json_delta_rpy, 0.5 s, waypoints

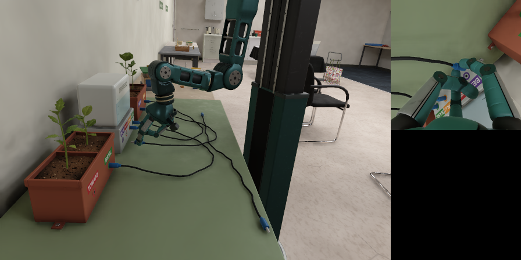R 431 47 49, 51 -11 -86, 83 -19 52, 22, tips 0 29 107, 14 8 154, -10 6 153. Base. Camera 569 896 434, -33 -87 -37, -94 34 5

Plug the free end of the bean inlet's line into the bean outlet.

{"arm": {"position": {"x": 16.9, "y": -13.8, "z": -11.1}, "rotation": {"roll": 0.1, "pitch": 2.0, "yaw": -1.3}, "grip": 0.05, "thumb": {"thumb_x": 0.0, "thumb_y": 0.0, "thumb_z": -0.1}, "index": {"index_x": -7.7, "index_y": -4.5, "index_z": -3.3}, "middle": {"middle_x": 6.8, "middle_y": -3.6, "middle_z": -3.9}}}
